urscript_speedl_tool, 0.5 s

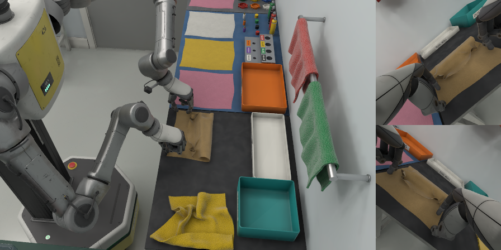R -55 1015 732, 2 100 0, 100 -2 -4, 17, tips 15 28 134, 17 74 135, 7 47 81, -11 44 71. L -26 1016 927, 2 100 0, -98 2 19, 17, tips 15 -28 134, 16 -74 135, 7 -47 80, -10 -43 71. Base. Camera 1036, 0 77 64, 100 0 0

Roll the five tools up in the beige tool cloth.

speedl(in_tool([0.001, 0.001, 0.006, 0.00, 0.00, 0.00]), a=5) # right
rq_move(215) # right
set_thumb([0.000, 0.000, 0.000]) # right
set_index([0.000, 0.000, 0.000]) # right
set_middle([0.000, 0.000, 0.000]) # right
set_ring([0.000, 0.000, 0.000]) # right
speedl(in_tool([0.001, -0.001, 0.005, 0.00, 0.00, 0.00]), a=5) # left
rq_move(214) # left
set_thumb([0.000, 0.000, 0.000]) # left
set_index([0.000, 0.000, 0.000]) # left
set_middle([0.000, 0.000, 0.000]) # left
set_ring([0.000, 0.000, 0.000]) # left
set_base([0.000, 0.000, 0.000])
